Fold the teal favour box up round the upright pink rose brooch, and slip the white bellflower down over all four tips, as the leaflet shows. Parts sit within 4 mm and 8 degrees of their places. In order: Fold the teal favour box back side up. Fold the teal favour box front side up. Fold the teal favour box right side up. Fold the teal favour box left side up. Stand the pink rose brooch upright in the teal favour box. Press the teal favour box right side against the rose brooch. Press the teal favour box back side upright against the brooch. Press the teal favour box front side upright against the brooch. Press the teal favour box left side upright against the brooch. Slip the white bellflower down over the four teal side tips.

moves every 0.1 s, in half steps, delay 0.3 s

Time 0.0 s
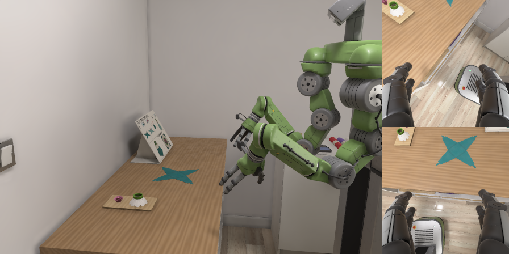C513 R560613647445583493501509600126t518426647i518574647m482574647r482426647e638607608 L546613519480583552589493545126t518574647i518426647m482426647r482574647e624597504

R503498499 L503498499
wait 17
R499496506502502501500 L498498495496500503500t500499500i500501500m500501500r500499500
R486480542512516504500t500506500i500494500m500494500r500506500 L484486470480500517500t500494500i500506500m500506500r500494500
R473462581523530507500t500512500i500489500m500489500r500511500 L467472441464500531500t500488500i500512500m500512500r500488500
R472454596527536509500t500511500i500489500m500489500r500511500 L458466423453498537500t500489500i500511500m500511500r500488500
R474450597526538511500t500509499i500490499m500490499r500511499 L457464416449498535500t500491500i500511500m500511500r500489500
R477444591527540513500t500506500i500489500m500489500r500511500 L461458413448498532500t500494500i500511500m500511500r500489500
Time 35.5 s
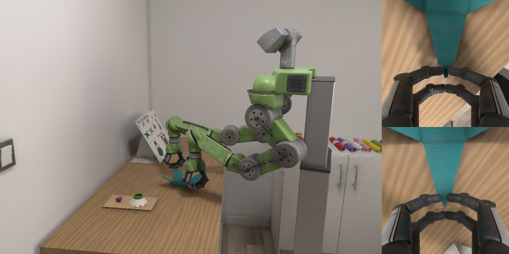C513 R477652666499600502407500462006t518488631i518510631m482506629r482494629e552601650 L505652597501600498593500537006t518512630i518489631m482494629r482506629e563610553

R518472464486500493500 L488474534513500506500
R517478466487500494500 L488480532513500506500
R514484467489500495500 L488484532512500504500
R513490469489500495500 L489488530510500503500
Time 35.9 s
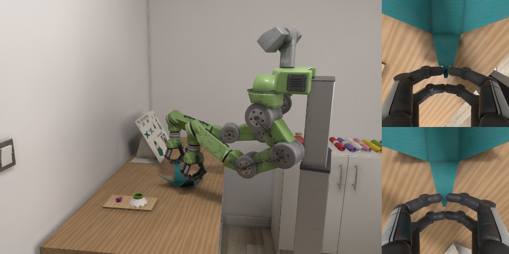C513 R479644660503600494407500462006t518488631i518510631m482506629r482494629e552597649 L502644604497600506593500537006t518511630i518489631m482494629r482506629e561608555

R513494475491500496500 L491492527509500504500
R511496479493500496500 L494496521507500504500
R509498482495500497500 L495498515505500503500
R507498486 L496500512
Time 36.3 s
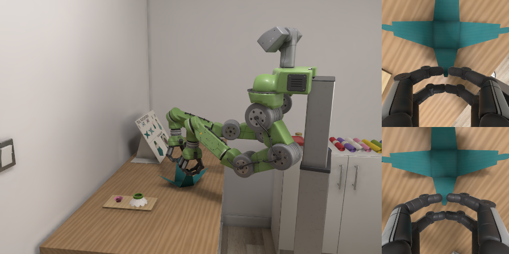C513 R482640653506599485407500462006t518488631i518510631m482506629r482494629e553593648 L499640611494599515593500537006t518512630i518489630m482494629r482506629e558609557

R503500499 L502502501500500500500
R495504515504500502500m500497499r500503499 L508506484496500498500
R488510532509500504500i500494496 L514512467491500496500
R484516546514500507500m500496498r500504498 L521518454485500495500
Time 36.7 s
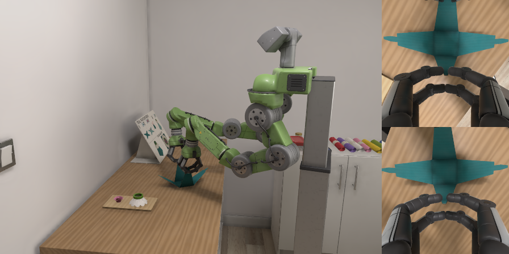C513 R484640649508598482407500462006t518488631i518510631m482506629r482494629e554592647 L498639615492598519593500537006t518512630i518489630m482494629r482506629e557609558

R480528553519500507500 L522530446481500493500
R480536553521500508500 L523538445479500492500
R488528538516500508500 L518530460483500494500
L509512482
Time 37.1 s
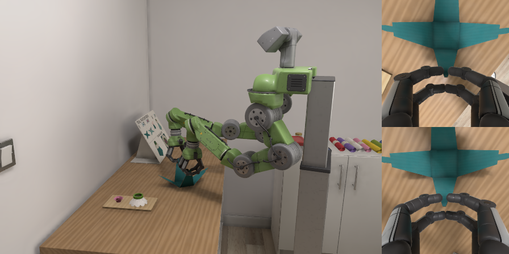C513 R481642655506599487407500462006t518488631i518510631m482506630r482494630e552594649 L500641609495599513593500537006t518512630i518489630m482494629r482506629e559609556

Rt500505497i500494497r500505498
Rt500502499m500495498
Ri500498500
Lt500501503i500502502m500500503r500500503
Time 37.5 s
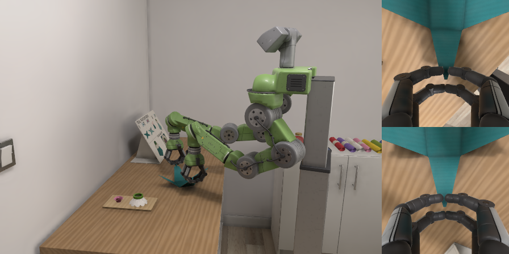C513 R478647663502600497407501462000t518491629i518506628m482506630r482494630e552599650 L503647601499600503593500537006t518512630i518490630m482494629r482506629e562608554

Rt500502500i500498500r500505498 Lt500517514i500485514m500483515r500517515
Lt500541519i500458519m500456520r500544520
Rt500502499i500498499m500494497 Lt500552513i500442513m500444514r500556514
Rt500502499i500497499r500506498 Lt500540503i500456503m500450502r500550502
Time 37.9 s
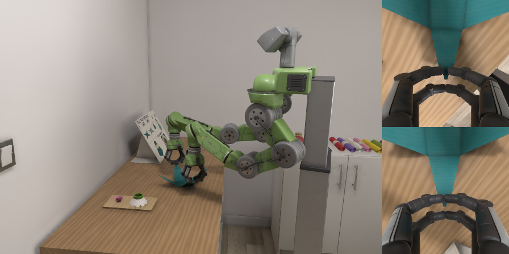C513 R478647663501600497407500462000t518491629i518505628m482506630r482494630e552599649 L503647600499600502593500537006t518512631i518490631m482494630r482507630e562608554

Lt500521498
R502500501t500502499m500495497r500505497 Lt500511497i500489497m500486497r500514497
Rm500495497 Li500493498
hold
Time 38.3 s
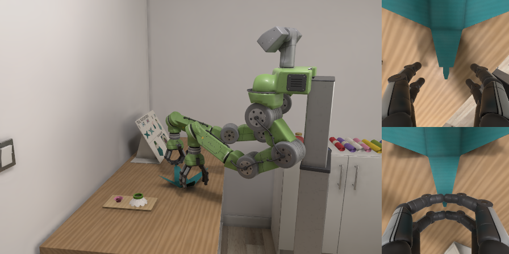C513 R478647663501600497407500462000t518492630i518505629m482506630r482494630e552599649 L503647600499600502593500537110t518563649i518437650m482440650r482560650e562608554

Rt500501500i500499500m500497499r500502499
Rt500493505i500506505m500505504r500494504
Rt500469514i500534517m500533516r500467516
Rt500436510i500568514m500566514r500435514
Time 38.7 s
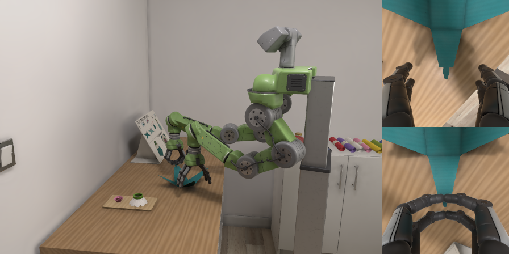C513 R478647663501600497407500462000t518492630i518504629m482506630r482494630e552599650 L503647600499600502593500537126t518574647i518427647m482426647r482574647e562608554

Rt500427498i500580500m500585496r500416496
Rt500445488i500565484m500562486r500440487
Rt500468485i500537482m500535482r500466483
Rt500485490i500516488m500513489r500485489
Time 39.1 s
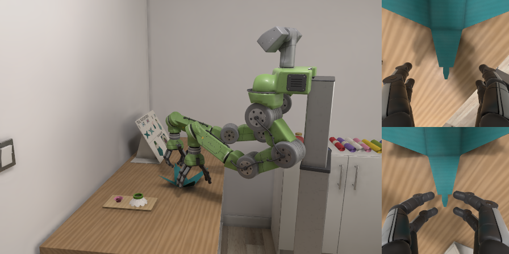C513 R478647663501600497407500462060t518460644i518536646m482536647r482464647e552599650 L503647600499600502593500537126t518574646i518426646m482426647r482574647e562608554

hold
Rm500505495
R502496501m500504496r500500499 Lt500498500i500502500m500502500r500498500
R496476522e496498500 L493472496500498500500t500492500i500508500m500507500r500492500e487494509
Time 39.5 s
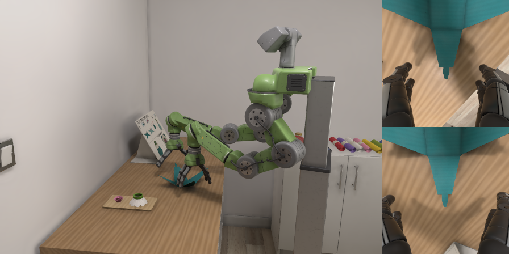C513 R478647663501600497407500462126t518401629i518600631m482598633r482401632e552599650 L503647600499600502593500537126t518574646i518426646m482426647r482574647e562608554

R489452548497502501500e487494512 L477438493500496500500t500488500i500512500m500511500r500488500e474476516
R506454550484514501500e484492523 L447440485500492500500t500489500i500512500m500510499r500490499e457468523
R535472533470530498500e498498526 L419464478498488499500t500492500i500511500m500510499r500490499e441474524
R555486521461536498500 L402484471498486499500t500494500i500511500m500510500r500489500
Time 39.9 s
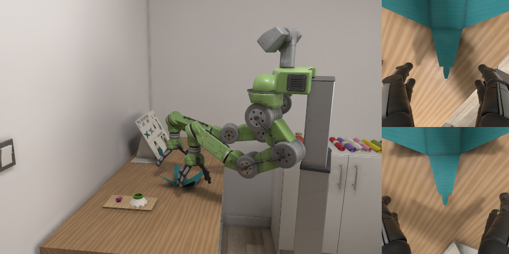C513 R478646665501600498407500462126t518399627i518602629m482598633r482398629e551599650 L503645600499600502593500538126t518571647i518429647m482429647r482571647e561608554

R564490514459538502500 L395490468500486500500t500495500i500512500m500512500r500488500
R568494512460540500500 L394492467499486502500t500495500i500511500m500512500r500488500
R567494509458538499500 L394490467499486502500t500493500i500512500m500511500r500489500
R565494508458538499500 L392492466499486502500t500492500i500512500m500512500r500488500
